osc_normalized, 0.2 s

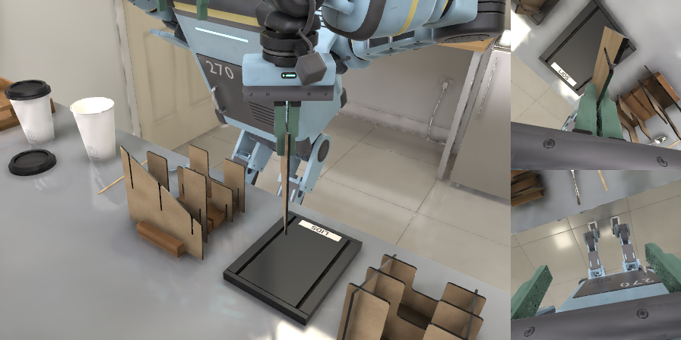R 298 24 331, 0 0 -100, 0 -100 0, 110. L 464 415 228, -1 4 -100, 63 -78 -4, 2. Base. Camera 879 696 497, -66 -53 -53, -64 77 3

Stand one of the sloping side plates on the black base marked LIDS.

[0.000, 0.000, 0.000, 0.000, 0.000, 0.000, -1.00, -0.006, 0.221, -0.165, 0.014, 0.013, -0.425, 1.00, 0.000, 0.000, 0.000]
